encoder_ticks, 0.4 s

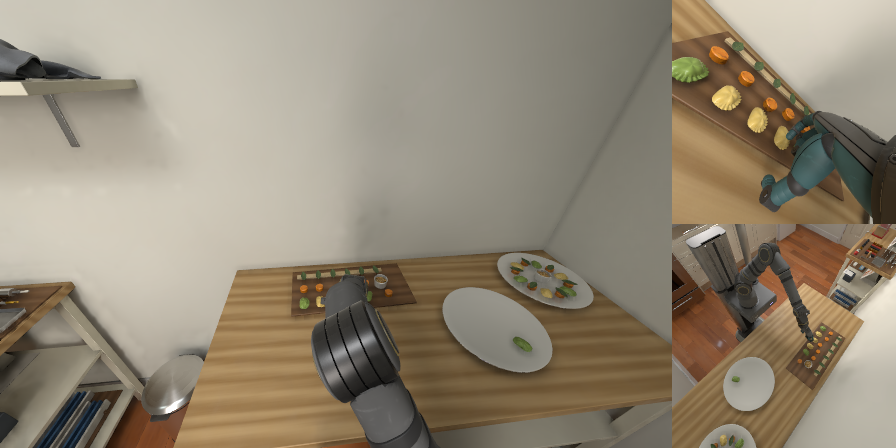R joints -48 36 -46 107 33 14 -3, 555 55 49, -1 -3 -100, 98 -20 0, 38, tips 13 4 95, 13 74 96, 5 37 62. Torso joints 533. Base. Camera 29 151 688, 85 -8 -52, -9 -100 0
1504,2459,1530,3265,2428,2206,2010,38,13,4,95,13,74,96,5,37,62,533,0,0,2048

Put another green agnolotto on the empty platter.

1455,2604,1549,3037,2469,2307,2054,38,12,4,95,13,74,96,5,37,62,535,0,0,2048
